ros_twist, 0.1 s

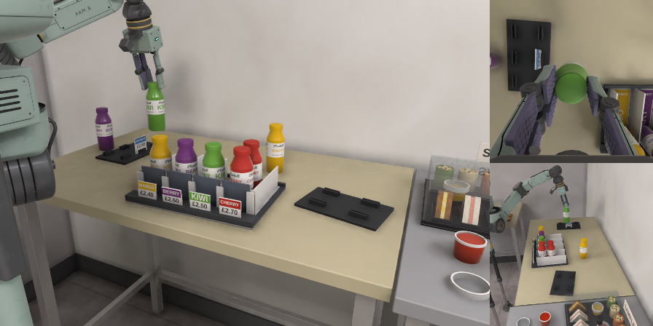R 733 109 1087, 27 2 -96, 5 -100 -1, 34. Base. Camera -127 -595 1241, 85 41 -34, 44 -90 1

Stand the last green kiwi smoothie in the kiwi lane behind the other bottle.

twist: {linear: {x: -0.120, y: -0.256, z: 0.016}, angular: {x: 0.00, y: 0.00, z: 0.00}}
gripper: {position: 0.028}
cmd_vel: {linear: {x: 0.000, y: 0.000}, angular: {z: 0.00}}
